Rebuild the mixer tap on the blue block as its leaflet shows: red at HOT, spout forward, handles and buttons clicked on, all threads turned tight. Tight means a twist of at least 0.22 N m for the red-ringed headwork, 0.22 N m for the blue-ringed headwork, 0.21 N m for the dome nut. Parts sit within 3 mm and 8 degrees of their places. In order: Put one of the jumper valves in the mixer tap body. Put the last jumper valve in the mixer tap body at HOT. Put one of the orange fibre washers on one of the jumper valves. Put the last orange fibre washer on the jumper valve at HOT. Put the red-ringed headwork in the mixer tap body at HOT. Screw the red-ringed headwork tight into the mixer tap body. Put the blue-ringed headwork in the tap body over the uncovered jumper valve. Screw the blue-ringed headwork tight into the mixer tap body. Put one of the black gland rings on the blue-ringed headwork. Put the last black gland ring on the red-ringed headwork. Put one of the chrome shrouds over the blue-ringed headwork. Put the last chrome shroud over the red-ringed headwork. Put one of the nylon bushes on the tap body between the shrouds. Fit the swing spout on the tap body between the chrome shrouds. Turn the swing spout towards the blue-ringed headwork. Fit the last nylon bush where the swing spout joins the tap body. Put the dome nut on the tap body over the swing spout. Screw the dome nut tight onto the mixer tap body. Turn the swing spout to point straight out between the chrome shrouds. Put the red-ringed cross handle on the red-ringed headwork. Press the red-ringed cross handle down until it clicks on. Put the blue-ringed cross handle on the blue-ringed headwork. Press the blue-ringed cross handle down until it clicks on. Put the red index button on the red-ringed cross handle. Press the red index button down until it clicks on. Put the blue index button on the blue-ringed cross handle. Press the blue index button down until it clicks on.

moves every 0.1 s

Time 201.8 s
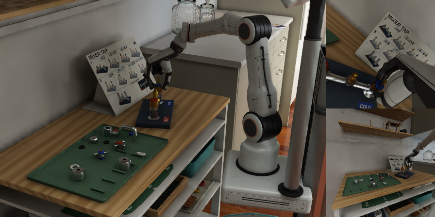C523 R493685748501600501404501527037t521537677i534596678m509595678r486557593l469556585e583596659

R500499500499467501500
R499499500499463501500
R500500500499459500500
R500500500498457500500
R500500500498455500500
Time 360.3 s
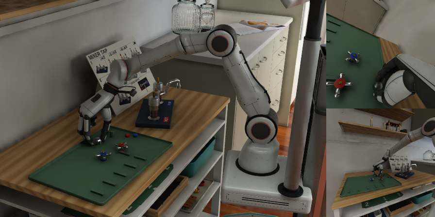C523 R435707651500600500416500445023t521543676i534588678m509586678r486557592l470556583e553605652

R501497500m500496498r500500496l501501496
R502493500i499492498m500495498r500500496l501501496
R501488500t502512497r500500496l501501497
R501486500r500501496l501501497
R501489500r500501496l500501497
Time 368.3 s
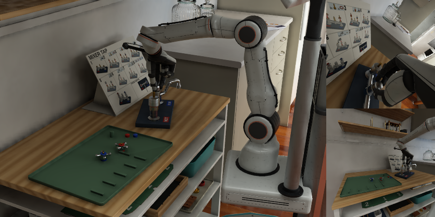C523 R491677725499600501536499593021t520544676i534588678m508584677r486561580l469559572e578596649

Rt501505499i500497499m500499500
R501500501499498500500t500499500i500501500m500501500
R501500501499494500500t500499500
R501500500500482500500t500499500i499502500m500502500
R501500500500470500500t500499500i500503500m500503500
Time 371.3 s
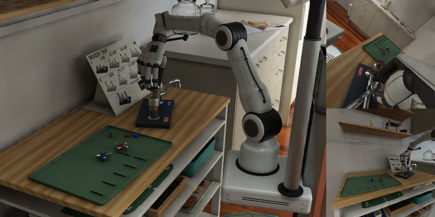C523 R491677725499600502468501405032t521540676i534593678m509593677r486557594l470555585e565608678

hold
R501499499499499499500
hold
hold
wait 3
R501500499
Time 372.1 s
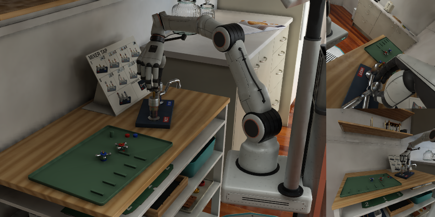C523 R491677725501600501470501405032t521540676i534593678m509593677r486557594l470555585e563609679

hold
hold
hold
Rt500505500i500495500m500496501
hold
Rt500499500i500495500m500495500
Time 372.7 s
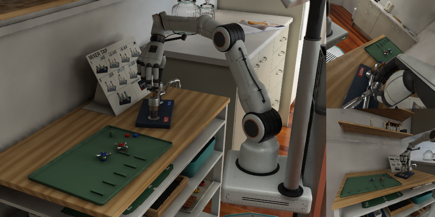C523 R491678725501600501470501405026t521542677i534589678m509590678r486557594l470555585e563609679

R500499499500501500500t500499500i500494500m500494500
R500499499500503500500i500499500m500494500
R501499499500507500500m500495500
R501499500500516500500m500494500
R501499500500526500500t501506499i499495499m500498499r500500499
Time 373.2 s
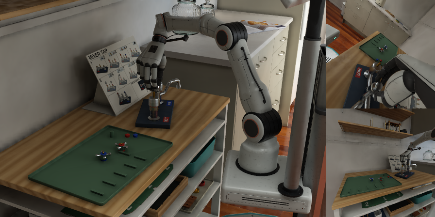C523 R491678725502600500453501412024t521540677i534588678m509583679r486557594l470555585e565607678

R502499500501533501500t501512497i499492498m499496497r500500496l500501497
R502498500501537501500t502518496i499490498m499493496l501500496
R502498500501540501500t503518495m499492496r500500496l501501496
R501498500501541501500r500500496l501501496
R502498500502541501500i498491497r500500496
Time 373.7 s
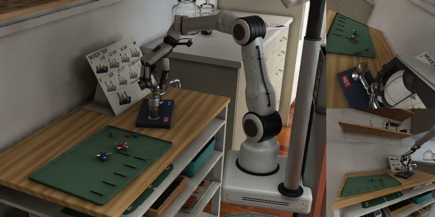C523 R491678725502600499406501465020t520542676i534585679m508583678r486557588l470557579e579598663

R502498499502540501500r500501496l500501497
R502498499502538501500r500501496l500501497
R502498499502534501500
R502498499502531501500r499501496l500501497
R501498499502529500500
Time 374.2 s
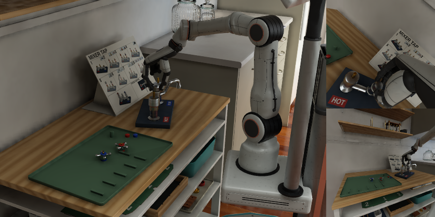C523 R491678726500600499404500529020t520543676i534586678m508583678r486559582l469558575e590594646

R501498499502526500500i498490497r499501497l500501497
R501498498502524500500
R501498498501522500500r500502498
R501498499501522499500
R501498499501522499500
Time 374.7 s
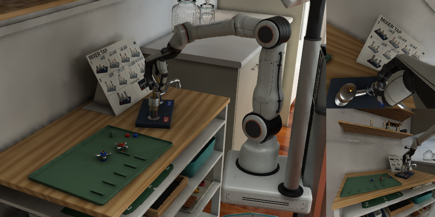C523 R491677726499600499426500567020t520542676i534586679m508583678r486560579l469559572e596594640

R501498498501522499500
R500498498501523499500
R500498499501526499500
R501498499500530499500
R500498499500533499500
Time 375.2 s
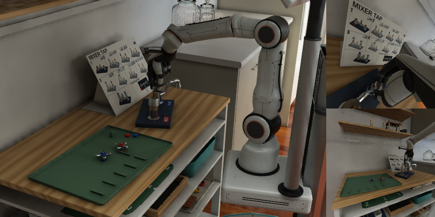C523 R491677725498600499467500595020t520543676i534586679m508583678r486560579l469559572e595594641

R500498499501536499500
R500498499501539499500
R500497499500539499500
R500497499500535499500
R499498499500522499500
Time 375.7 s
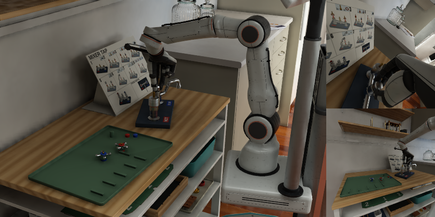C523 R492678725498600501533499594020t520543676i534586679m508583678r486560579l469559572e581595648

hold
R500497500499501499500
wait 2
Rt504513497i498491497m500494498
Rt501505499i499497499m500498499
R500497500500498500500t500499500i500501500m500501500
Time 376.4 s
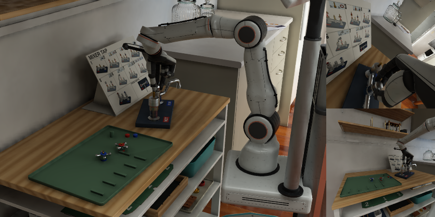C523 R492677725499600501536500593021t520542676i534586679m508583678r486560579l469559572e578596649

R500498500500494500500t500499500i500501500m500501500
R500498500500483500500t500499500i500502500m500502500
R500499500500471500500t500498500i500502500m500502500
R501499500500463500500t500496500i500505500m500506500r500499501l500499501
R501499500500460501500t501496500i500505500m500509500r500500505l501498505
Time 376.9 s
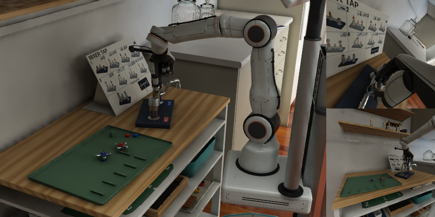C523 R491677725500600500497500600029t520539677i534590679m508587678r486560580l469559572e587594645

R501499499500462501500t501499500r500498505l500498504
R501499499500465501500t501502500i500501499m500503500r500498510l501498508
R500499500500470502500t501503500l500499505
R501499501500473502500m501499500r500499506l501500504
R501499501500476501500r500500503l501500502
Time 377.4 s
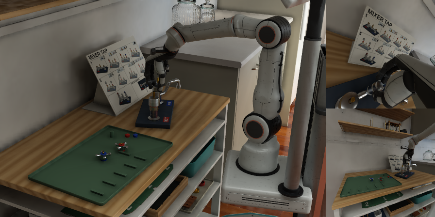C523 R491677725500600500439500579033t521539677i534593678m509594678r486557591l469556581e596594640

R501499500500478501500r500500503l501500502
R500499500500478501500l500500502
R500499500499478501500l500499502
R500500500499478501500
R500500500499477501500
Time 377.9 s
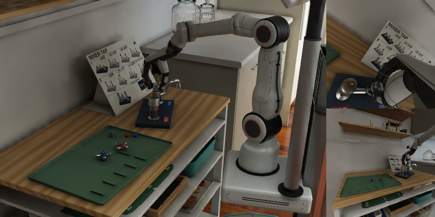C523 R491677725500600501412500547032t521539677i534593678m509594678r486557594l469555584e594594642

R500500500499474501500
R500500500499472501500
R500500500499470500500
R500500499499467500500
R500500499499463500500
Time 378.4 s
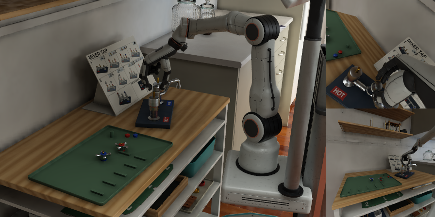C523 R491677725500600501400500494032t521539677i534593678m509594678r486557594l469555584e587595652

R500500499499460500500
R499500499498458499500
R500501499498458499500
R500501499498459499500
R500500499498461499500
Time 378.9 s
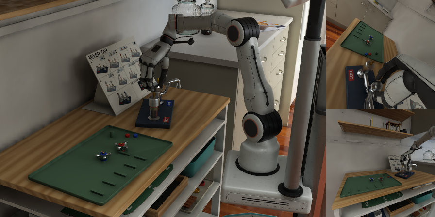C523 R491677725499600502433501426032t521539677i534593678m509594678r486557594l469555584e573602671

R500500499498465498500
R500500499498470498500
R500500498499482498500
R500500498499493498500
hold
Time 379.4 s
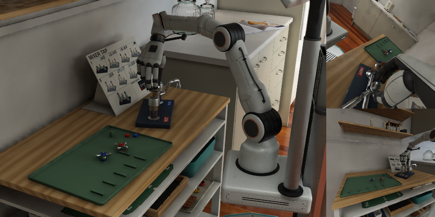C523 R491677725500600501471501404032t521539677i534593678m509594678r486557594l469555584e563609679

hold
Rt500502500i500499500m500497500
Rt500505500i500496500m500495500
R501500499500501500500m500494500
Rt500499500i500496500m500494500
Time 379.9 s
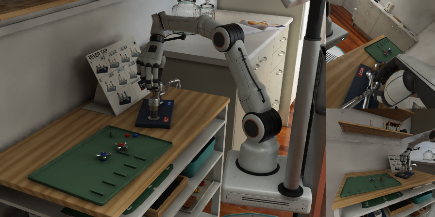C523 R491678725501600501470501405026t521541677i534590678m509589678r486557594l469555584e563609680

R501499499500503500500t500499500i500496501m500494500
R501499499500507500500i500496501m500494500
R501499500500516500500i500495500m500498500
R501499500501526501500t501506499i500498499m499498499r500500499
R502499500501534501500t501513497i499496498m499495497r500500496l501501497
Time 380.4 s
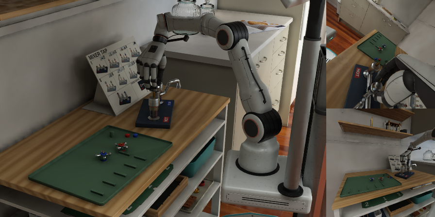C523 R491678725502600500448501414024t521540677i534586679m509584679r486557594l469555584e567606676

R502498500501537501500t502518495i498494497m499492496l501501496
R502498500501540501500t503518495i498493497r500500496
R502498499501541502500i499492497m500491496r500500496l501501496
R502498499501542502500t502517496i499491498r500500496
R502498499502541501500r500501496l501501497
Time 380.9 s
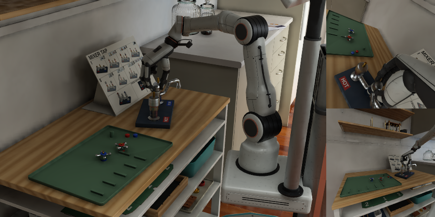C523 R491678726501600499404501472021t521542676i534586678m509584678r486557587l470557578e582597659

R502498499502537501500r500501496l500501497
R502498498502534501500
R502499498502531500500r499501496l500501497
R502499498502528500500
R502499499501526500500r499501497l500501497
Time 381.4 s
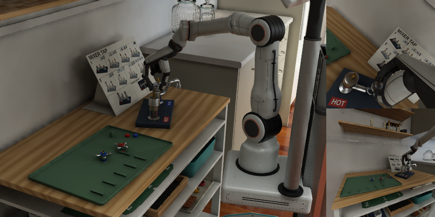C523 R491678726500600499406501534021t520543677i534586678m509584678r486559582l470559574e592594644

R501499499501524500500
R501499498501523500500r500502498l500501499
R501499498501522500500
R501499498501521499500
R501499498501522499500
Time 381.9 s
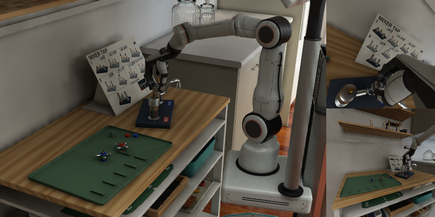C523 R491677726499600499429500570021t521543677i534587678m509584678r486560580l469560572e596594640

R501499498501524499500
R501499498501526499500
R501499499500529499500
R501499499500532499500
R500499499501536499500
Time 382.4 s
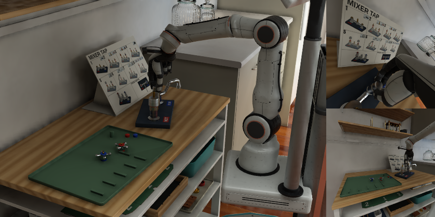C523 R492677725498600499474500596021t521543677i534587679m509584678r486560580l469560572e593594642

R500499499501539499500
R500499499500539499500
R500499499500535499500
R500499499500522498500
hold
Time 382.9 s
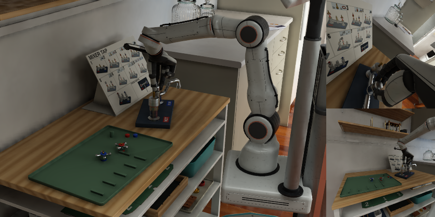C523 R492678725498600501535500594021t521543677i534586678m509584678r486560580l469560572e579596649

hold
hold
Rt502509498i499495498m500495498
Rt500501500i500499500m500499500
R501499500500498500500t500499500i500501500m500501500
R501499500500494500500t500499500i500502500m500502500
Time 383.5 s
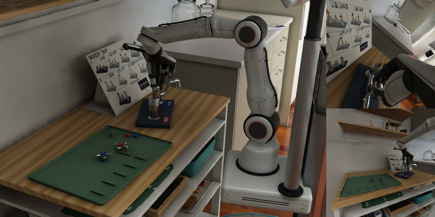C523 R492678725500600501533499594024t521541677i534588679m509585679r486560580l469560572e578596649

R500500500500483500500t500498500i500502500
R500499501500471500500t500498500i500503500m500503500
R501499500500463501500t500496500i500505500m500508500r500498503l500499502
R501499500500460501500t500498500m500507500r500497509l501497507
R501499500500462501500t501501500r500500507l500498505
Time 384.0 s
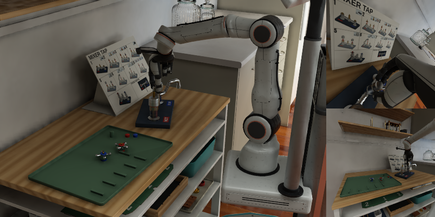C523 R491678725501600500474500597034t520538677i534594679m509593678r486558585l469557577e591594643

R501499500500466501500i499500500r500499504l501498507
R501498500500470502500m500500499r500500503l500500504
R500498500500474502500l501500502
R500499501500476502500r500500503l501500502
R500499501500477501500r500500503
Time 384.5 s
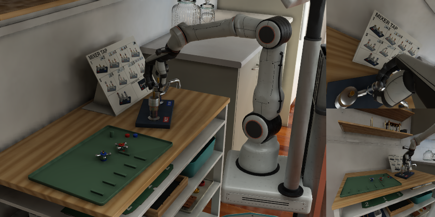C523 R491678725500600500429500571032t521540677i533593679m509594678r486558590l470557582e596594640

R501499500500478501500r500500503
R501499500500478501500r500500503l500499502
R500500500499478501500r500499502
R499500500499477501500
R500499500499475501500
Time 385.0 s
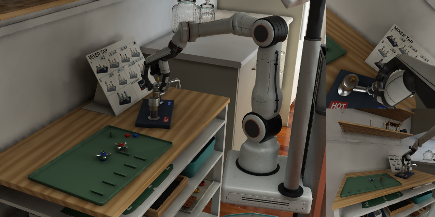C523 R491678725500600501406500535032t521540677i533593679m509594678r486557594l469555585e593594643

R500499500499473501500
R500500500499469500500
R499500500499466500500
R499500500499463500500
R500500499498460500500
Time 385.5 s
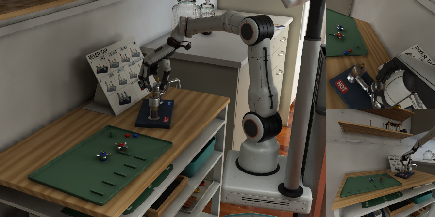C523 R491678725500600502404501473032t521540677i533593679m509594678r486557594l469555585e584596655

R500500499498459500500
R500500499498458499500
R500500499498459499500
R500500499498461499500
R500500499499465498500
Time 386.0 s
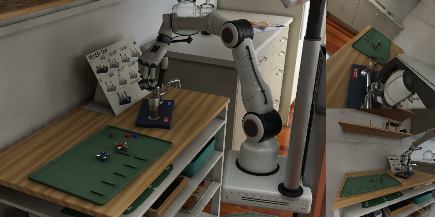C523 R491678725499600501449501414032t521540677i533593679m509594678r486557594l469555585e570604674

R500500499499469498500
R500500499499482498500
R500500499499494498500
R501500499499499499500
hold
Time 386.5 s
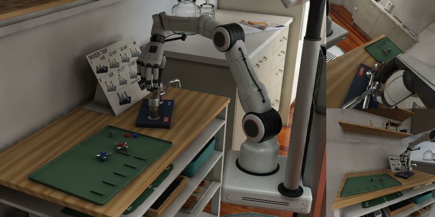C523 R491678725500600501471501404032t521540677i533593679m509594678r486557594l469555585e563609679

hold
R501499499t500503499i500496499m500498500
Rt500506499i500493499m500496500
Rt500506500
R501499499500501500500t500499500i500496500m500496500
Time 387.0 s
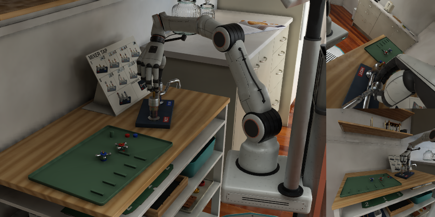C523 R491678725501600501470501405026t521542677i533588678m509590678r486557594l469555585e563609680

R501499499500503500500t500499500i500501500m500496500
R501499499500507500500m500496500
R501499499500517500500m500496500
R501499499500526500500m500495500
R501498500501533501500t501505499i500499500m499499500
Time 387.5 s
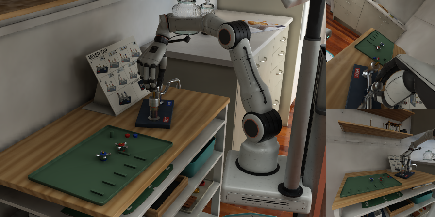C523 R491678725502600500443501418026t521539677i533589678m510586679r486557594l469555585e567606676

R501498500501537501500t501511498i500496499m499497498r500501497l501500498
R502498500501540501500t502517496i499493498m499494497r500500496l501501496
R502498499501542501500t502517496i499492498m500493497r500500496
R502498499502541501500m500493497r500500496l501501496
R501498499502540501500t503516496i499492498r500500496l501501497
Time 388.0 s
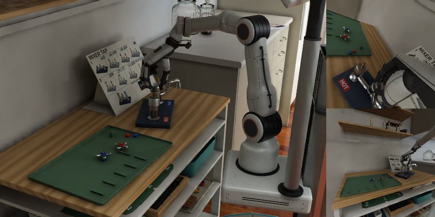C523 R491678725502600499402502480021t520544677i534588678m509585677r486557588l470557580e582597659

R501498499502538501500r500500496l501501497
R501498499502534501500r500501496l500501497
R501498498502531501500
R501498498502528501500r499501496l500501497
R501498499502525500500
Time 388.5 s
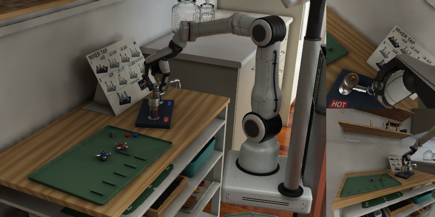C523 R491678725500600499408500538021t520544676i534588678m509585677r486558583l470558575e592594644

R501498499502524500500t504515496r499501497l500501497
R501498499502523500500
R501498499501521500500i498491497r500502498
R500498499501521499500
R500498499501522499500
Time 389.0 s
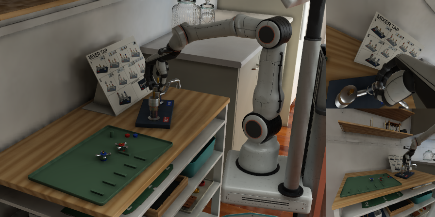C523 R491678725499600499432500573021t521544677i534588678m509585677r486560580l469559573e596594640

R501498499501524499500r499502499
R501498499501526499500
R500498499501529499500
R500498499501533499500
R501498499501536499500
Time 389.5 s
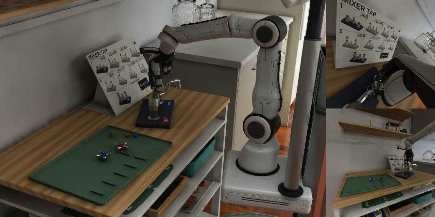C523 R492678725499600500480500598021t521544676i534588678m509585677r485561579l469559573e593594642

R501498499501539499500
R500498499500539499500
R500498499500535499500
R500498500500522499500
hold
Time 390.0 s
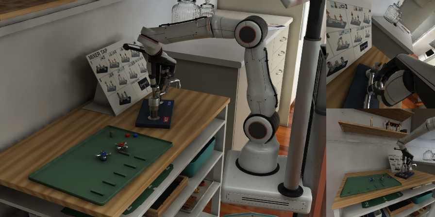C523 R492678725498600501536500593020t521544677i534588678m509584677r485561579l469559573e579596649

R501497500500501499500
Rt502510497i498492498m500496499
Rt501508498i498494498m500497499
Rt500503499i499498499m500499499
R501498500t500501500i501500500m500500499l500500501
R501498500500498500500t500499500i501501500m500501500l500500501
R501498500500495500500t500499500i500502500m500502500l501500500
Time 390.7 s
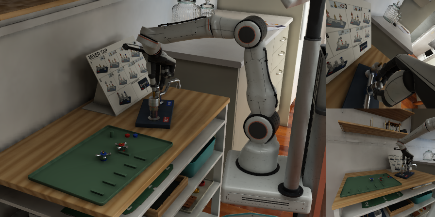C523 R492678725499600501535499594024t521542677i535589678m509585677r485561579l468559573e578596649

R501499500500484500500t500498500i500503500m500503500l501500500
R500499500500472500500t500497500i500504500m500504500
R501499500500463500500i500502500
R501499500500460501500
R501500500499462501500t500501500m500503500r500500504l500499502
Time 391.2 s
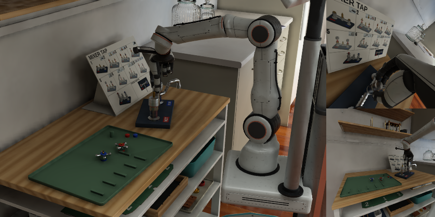C523 R491678725500600500483500599031t521538677i534593678m509589677r485561579l469559573e591594643

R501499500500465501500r501497508l501496505
R500499500500470502500i499500500m500503501r500498505l502496506
R500499500500473502500r500498508l501498507
R500499500500475501500r500498507l501500505
R501499500500478501500l500501504
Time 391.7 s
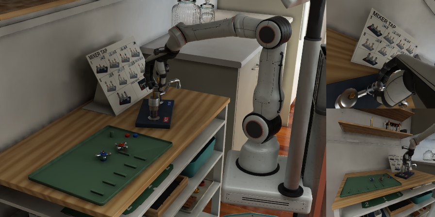C523 R491677725501600500433500574032t521540677i533593678m509593678r486558590l469555582e596594640

R501500500500479501500r500500503l501500503
R500500500499478501500r500500501
R500500500499477501500r500500501
R500500501499477501500
R500500500499475501500
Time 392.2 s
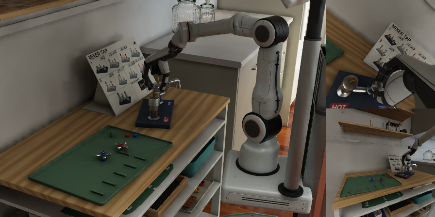C523 R491677725501600501408500540032t521540677i533593678m509593678r486557594l470555584e593594643

R499499500499473501500
R499499499499470501500
R500500499499467500500
R500501499499463500500
R499501500498460500500
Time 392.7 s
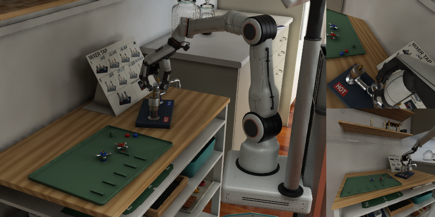C523 R491677725500600502402501482032t521540677i533593678m509593678r486557594l470555584e585595654

R499500500498458500500
R500500499498458499500
R501500498498460499500
R500501499498461499500
R500501499498465498500
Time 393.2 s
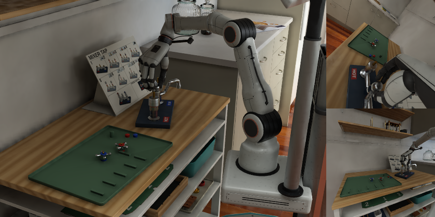C523 R491678725499600502443501418032t521540677i533593678m509593678r486557594l470555584e570604673

R499501498499469498500
R499500498499480498500
hold
R501500499499499499500
hold
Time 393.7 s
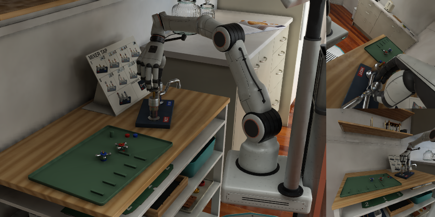C523 R491678725500600501470501404032t521539677i533593678m509593678r486557594l470555584e563609679

Rt500503500i500499500m500498500
Rt500506500i500495500m500494500
Rt500501500
Ri500495500m500494500
Rt500500499i500495500m500494500
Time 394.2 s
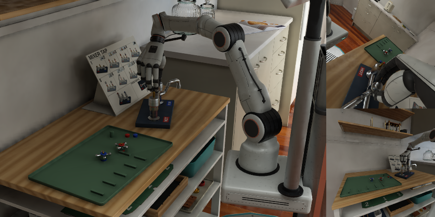C523 R491678725501600501470501405026t521540677i533588678m509587678r486557594l470555584e563609679

R501499499500503500500i500495500m500494500
R501499500500506500500t500504499i500499499m500499499
R501499500500514500500t501511498i499497499m500498498r500500498l500501498
R501499501500524500500t502517496i499495498m500495497r500500496l501500496
R502499500501532500500t503518496i499492498m500493497r500500496l501501496
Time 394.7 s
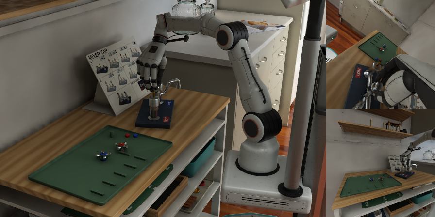C523 R491678725502600500451501413022t520542676i534587678m509584678r486557592l470556582e567606677

R502499499501537501500r500500496l501501496
R502498499501540501500i498491497m499492497r500500496l501501496
R502499499501542501500r500501496
R502499499502542501500t504516496r500501496l500501497
R502499499502540501500r500501496l500501497
